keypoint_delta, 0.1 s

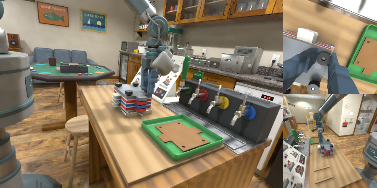R 55 176 608, 1 100 0, 52 0 -86, 28. Camera 295, 3 30 95, 99 -10 0

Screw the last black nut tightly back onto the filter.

R496502498520499478479499522
